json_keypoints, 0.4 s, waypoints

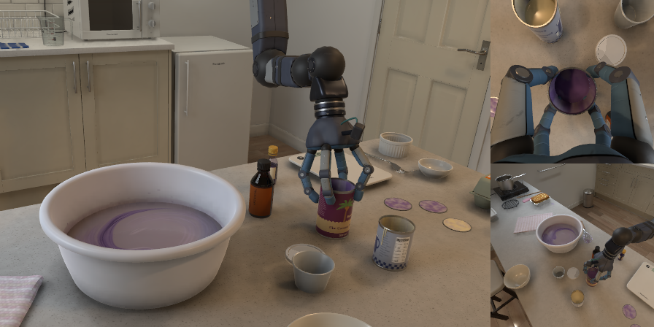R 474 -37 990, 40 -3 -91, -70 -66 -28, 63, tips 0 -40 146, 39 0 146, 0 39 146, -39 0 146. Base. Camera 1186 -573 1405, -83 40 -38, 40 91 6
{"arm": {"points": [425.9, -33.0, 1100.0, 503.2, -9.7, 1002.0, 445.2, -64.1, 978.4], "thumb": [0.0, -39.7, 146.1], "index": [39.1, 0.3, 146.3], "middle": [-0.3, 39.3, 146.2], "ring": [-38.8, 0.1, 146.3]}, "base": [0.0, 0.0, 0.000]}

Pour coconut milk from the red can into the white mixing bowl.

{"arm": {"points": [427.0, -36.1, 1148.3, 499.5, -18.5, 1048.3, 451.5, -62.6, 1028.9], "thumb": [0.0, -27.0, 142.7], "index": [21.0, 0.0, 141.0], "middle": [0.1, 20.8, 140.9], "ring": [-20.9, 0.0, 141.1]}, "base": [0.0, 0.1, 0.000]}
